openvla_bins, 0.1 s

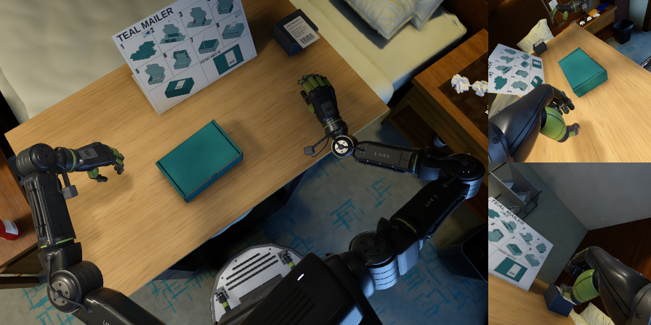R 180 -228 1084, -37 -59 71, -23 -69 -69, 25, tips 15 27 124, 21 67 125, 4 68 125, -12 68 122, -28 70 110. L -373 32 997, 1 43 90, -79 56 -26, 28, tips 15 -23 124, 21 -66 125, 4 -66 125, -13 -67 121, -27 -66 109. Base. Camera 1125, 1 -30 -95

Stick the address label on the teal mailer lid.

135 122 131 132 126 130 67 128 128 128 128 128 128 128 128 128 128 128 128 128 128 128 128 128 128 128 128 128 51 128 127 128 128 129 128 128 129 128 128 129 128 128 129 128 128 128 128
